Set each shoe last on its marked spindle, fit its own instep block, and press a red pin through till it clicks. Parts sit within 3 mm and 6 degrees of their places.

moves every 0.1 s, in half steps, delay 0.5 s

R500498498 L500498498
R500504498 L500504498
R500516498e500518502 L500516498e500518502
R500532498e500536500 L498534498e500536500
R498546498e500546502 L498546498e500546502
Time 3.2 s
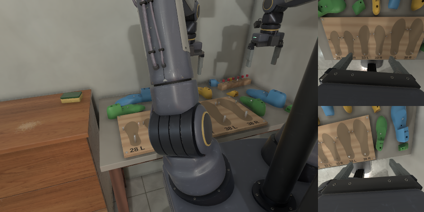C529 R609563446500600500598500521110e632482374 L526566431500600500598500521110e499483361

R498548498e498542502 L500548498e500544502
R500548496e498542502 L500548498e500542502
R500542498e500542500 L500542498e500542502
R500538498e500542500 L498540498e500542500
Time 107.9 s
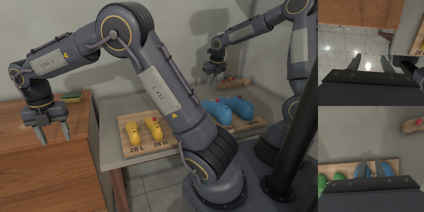C529 R570600488494598519595500530025e619508423 L416596366501600500596499530060e487511347

R589500584
R587500584
R583504579
R568516564
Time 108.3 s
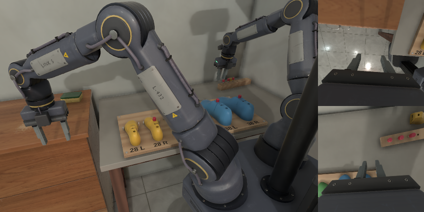C529 R589600508494598519595500530025e624512430 L416596366501600500596499530060e487511347

R551528545
R530530526
R511522511
R502510502
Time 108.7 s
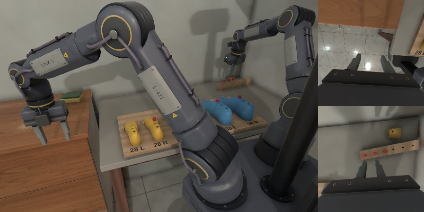C529 R609600526494598519595500530025e628519440 L416596366501600500596500530060e487511347

hold
hold
hold
hold
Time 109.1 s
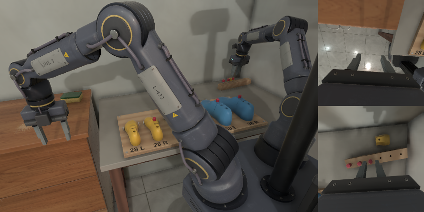C529 R618606535494598519595500530025e630528448 L416596366500600500596500530060e487511347

hold
R500500496
R498500496
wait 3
R500504498
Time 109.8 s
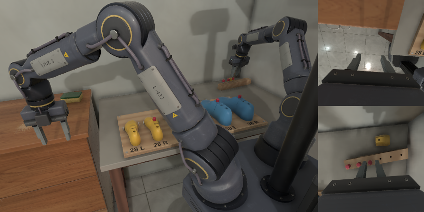C529 R618607535494598520595500530025e630529449 L416596366500600500596500530060e487511347

R498510498
R500516498
R500518500
R500516500
R500512498
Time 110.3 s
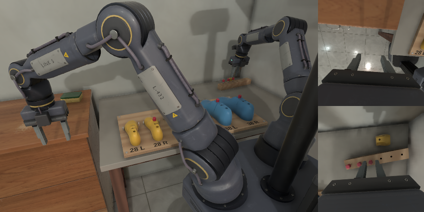C529 R618607535494598520595500530025e630529448 L416596366500600500596500530060e487511347

hold
hold
hold
R500498498500500500475
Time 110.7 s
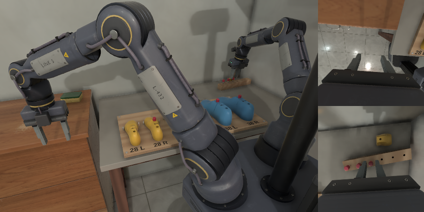C529 R617611535494598520595500530025e630529449 L416596366500600500596500530060e487511347

hold
hold
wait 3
R502494498
R502484498
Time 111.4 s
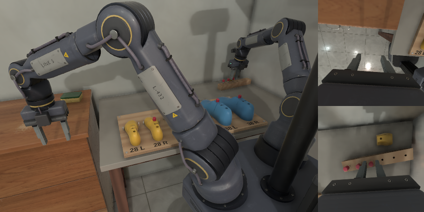C529 R617612535494598519595500530025e630530449 L416596366500600500596500530060e487511347

R500466498
R500448498
R495432492
R485424477
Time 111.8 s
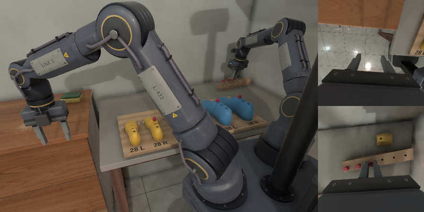C529 R617612535494598519595500530013e630530450 L416596366500600500596500530060e487511347

R471428458
R456446435
R441464416
R434484408
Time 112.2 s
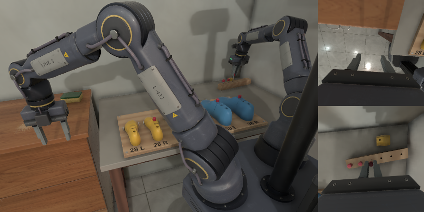C529 R617603535494598520595500530013e630528448 L416596366500600500596500530060e487511347

R430494401
R432498402
R430500399
R428500399
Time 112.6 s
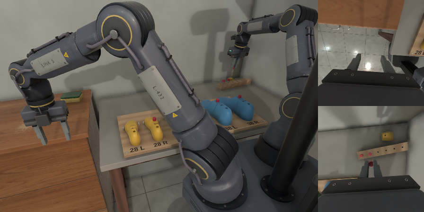C529 R609590524494598520595500530013e629519439 L416596366500600500596500530060e487511347

R428498399
R430498399
R432500402
R430500401
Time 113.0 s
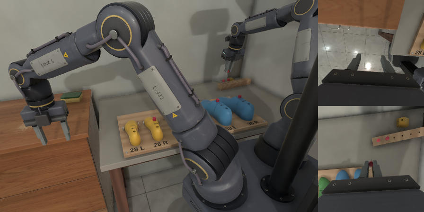C529 R594589503494598520596500530013e629509425 L416596366500600500596500530060e487511347

R430498401
R428498399
R430500401
R432500404
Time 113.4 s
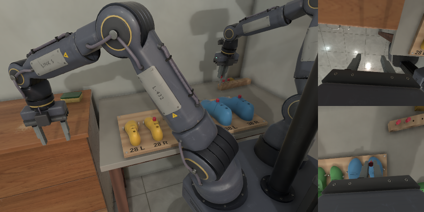C529 R578589481494598520596500530013e630504415 L416596366500600500596500530060e487511347

R434500406
R434500406
R441500414
R454500435
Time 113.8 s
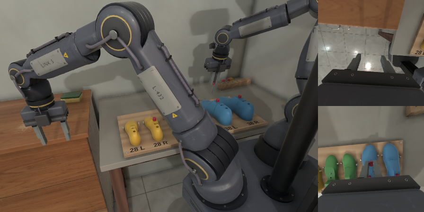C529 R562589459494598520595500530013e629503410 L416596366500600500596500530060e487511347

R471506458
R487514477e484504507
R498512492
hold
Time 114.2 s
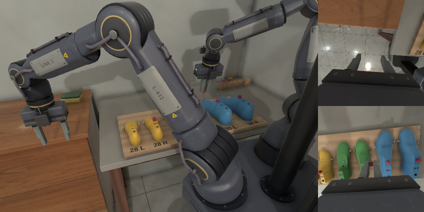C529 R547589439494598520595500530013e622502409 L416596366500600500596500530060e487511347

R502500500
hold
hold
hold
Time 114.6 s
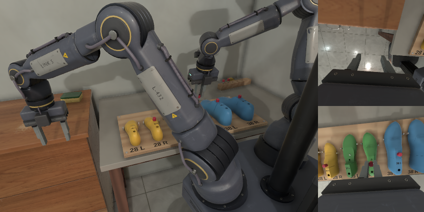C529 R542591431494598520595500530013e616502408 L416596366501600500596499530060e487511347

hold
R504498500
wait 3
R504504500
R504506500
R504508500
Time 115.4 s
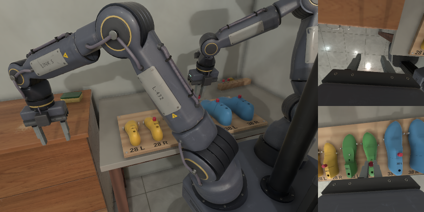C529 R542592431494598520595500530013e616502409 L416596366501600500596499530060e487512347

R502508498
R502510498
R502508498
hold
R502500500
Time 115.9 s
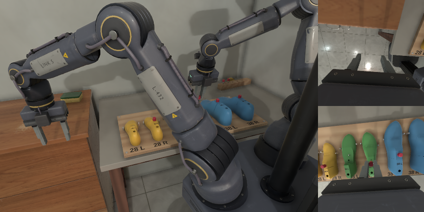C529 R542593431494598520595500530013e616502409 L416596366501600500596499530060e487512347

hold
hold
hold
R504510498
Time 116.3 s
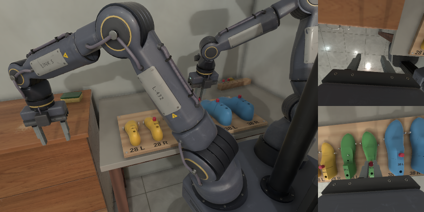C529 R542595431494598520595500530013e615502409 L416596366501600500596499530060e487512347

R504520498
R502528500
R502530500
R504534500
R504534500
R504536500
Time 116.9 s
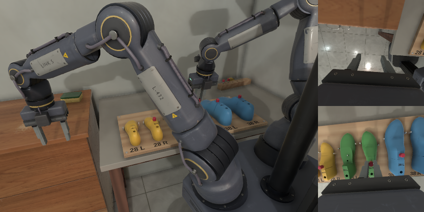C529 R542596431494598520595500530013e614502410 L416596366501600500596499530060e487512347

R504534500
R504528500
R504526500
hold
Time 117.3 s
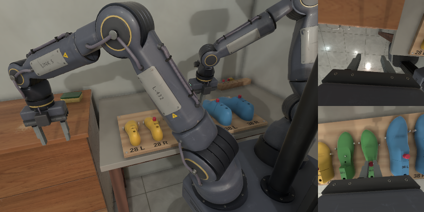C529 R542602431494598520595500530013e612503411 L416596366500600500596500530060e487511347

hold
hold
R504512500
R504502500498500498512
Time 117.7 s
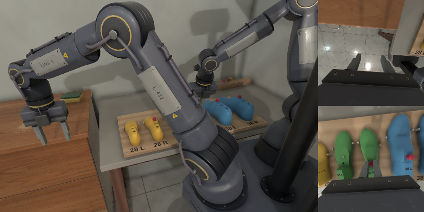C529 R542605431493598520595500530013e609503411 L416596366500600500596500530060e487511347

R504500500
hold
hold
hold
hold
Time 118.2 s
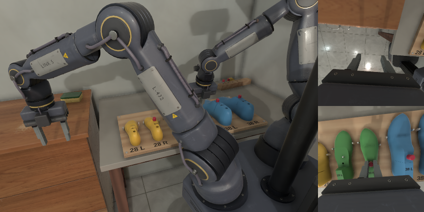C529 R542606431494598520595500530013e609503411 L416597366501600500596499530060e487512347

R502496498
R502488498
R502478498
R506462500
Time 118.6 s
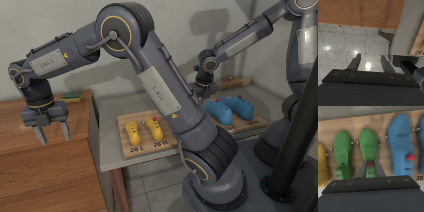C529 R542606431494598520595500530025e609504411 L416596366501600500596500530060e487512347

R512454501500502502500
R534464504498510502500
R558478510496520502500
R587490513494530504500
R609498517494536506500
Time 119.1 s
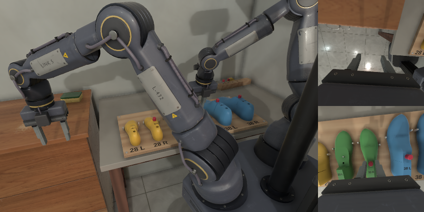C529 R542604431494598520595500530025e610503411 L416596366501600500596499530060e487511347

R621500520494542506500
R625500520492544505537
R625500520492544503500
R625498520492542502500
